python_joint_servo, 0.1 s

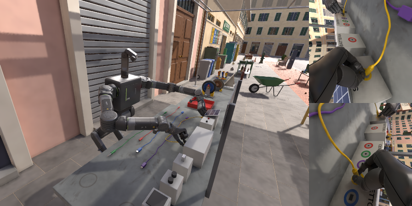R joints 79 41 -82 83 90 -35 -68, 634 -136 60, 67 0 -74, 1 100 1, 0, tips 23 38 123, 16 58 126, 6 45 62, -10 43 56, -22 42 51. L joints 74 52 -67 62 117 -56 -110, 640 342 65, 64 -2 -77, 2 100 -1, 0, tips 15 -42 121, 17 -51 124, 7 -45 63, -11 -43 56, -22 -42 51. Torso joints 270. Base. Camera 855 -923 653, -47 80 -38, 85 53 5
right.servo_j([1.386, 0.723, -1.430, 1.452, 1.567, -0.603, -1.188])
right.gripper.move(0.000)
right.move_thumb(0.023, 0.038, 0.123)
right.move_index(0.016, 0.058, 0.126)
right.move_middle(0.006, 0.045, 0.062)
right.move_ring(-0.010, 0.043, 0.056)
right.move_little(-0.022, 0.042, 0.051)
left.servo_j([1.286, 0.911, -1.172, 1.089, 2.049, -0.971, -1.923])
left.gripper.move(0.000)
left.move_thumb(0.015, -0.042, 0.121)
left.move_index(0.017, -0.051, 0.124)
left.move_middle(0.007, -0.045, 0.063)
left.move_ring(-0.011, -0.043, 0.056)
left.move_little(-0.022, -0.042, 0.051)
torso.move(0.270)
base.move(0.000, 0.000, 0.000)

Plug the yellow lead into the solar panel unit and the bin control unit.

right.servo_j([1.382, 0.711, -1.425, 1.413, 1.576, -0.599, -1.216])
right.move_thumb(0.020, 0.067, 0.109)
right.move_index(0.023, 0.025, 0.108)
right.move_ring(-0.010, 0.043, 0.055)
left.servo_j([1.285, 0.897, -1.173, 1.063, 2.048, -0.972, -1.935])
left.move_thumb(0.017, -0.054, 0.117)
left.move_index(0.020, -0.035, 0.116)
left.move_middle(0.007, -0.044, 0.064)
left.move_ring(-0.011, -0.043, 0.057)
left.move_little(-0.021, -0.041, 0.051)
